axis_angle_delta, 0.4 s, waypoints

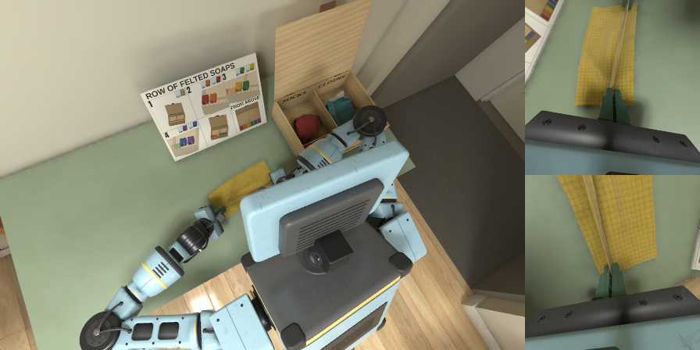R 407 -88 843, 39 -1 -92, 92 0 39, 2. L 404 140 845, 32 -63 -71, -91 0 -41, 2. Base. Camera 222 185 1868, 21 -23 -95, -49 -87 10

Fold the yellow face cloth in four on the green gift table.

right position: -0.1 0.0 0.0; rotation: -0.16 -0.98 0.11 0.5; gripper: 0.3
left position: 0.1 0.1 -0.1; rotation: 0.74 -0.53 0.41 0.3; gripper: 0.3
